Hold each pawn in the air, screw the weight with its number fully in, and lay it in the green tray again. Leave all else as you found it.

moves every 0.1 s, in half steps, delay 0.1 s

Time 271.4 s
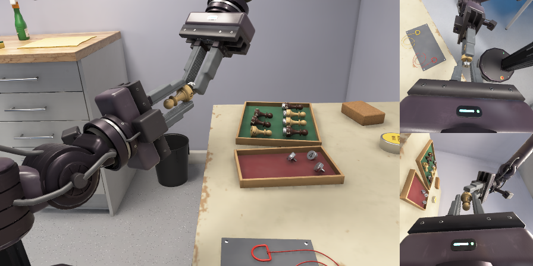C525 R492537370561485578471404504026e375548326 L494537372458572445421500561018e466446457

hold
L496498502
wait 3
L498498500500500500512
hold
hold
L496496502
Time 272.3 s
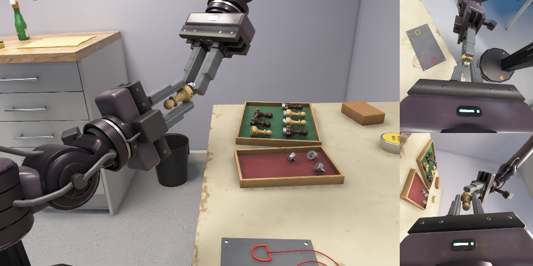C525 R492537370561485578471404504026e375548326 L494537372458572445421500561018e466446457

hold
hold
R496498500490502485500 L498498502493500505500
R496498500461508451500 L500498502476500519500
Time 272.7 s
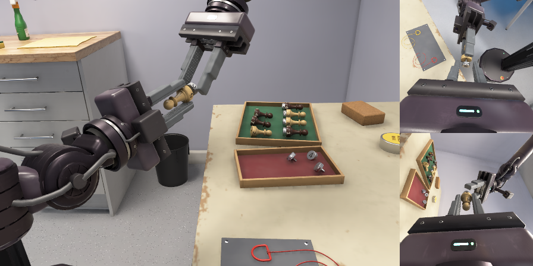C525 R492537370561485578470405506026e375548326 L494537372457572445421500561030e466446457

R498498502439516422500 L502498502473490539500
R500498502432518411500 L500498502496466566500
R496496502432516411500 L496496500522450589500
R494496499430518411500 L494494497535450599500
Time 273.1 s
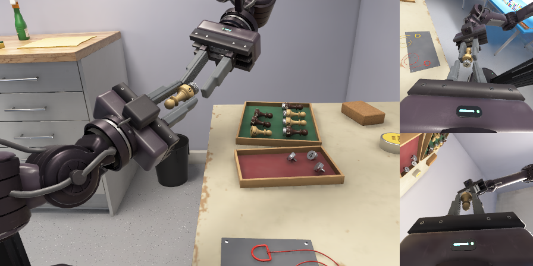C525 R492537370561485578428448546026e374547320 L495537372446547431416472547030e470462466

R494498497434518414500 L494496497535460597500
R496498500442514425500 L494496499532470586500
R498498500447512433500 L496496502529476578500
R496498502448514431500 L494496503535478577500e497538506
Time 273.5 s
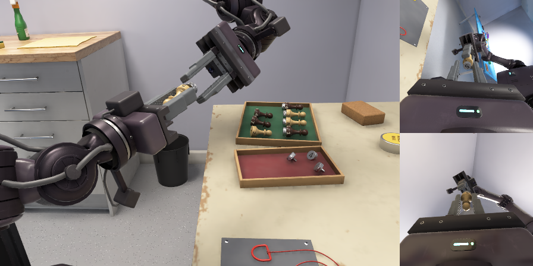C525 R492537370561485578425523562026e372544313 L495536372440525424449414511030e471482472

R496498500442516425500 L492496503545480580500
R496496500437516420500 L492496503553482585500
R496498500433516416500 L492498501560482588500
R498500500432518411500 L494496501564482586500
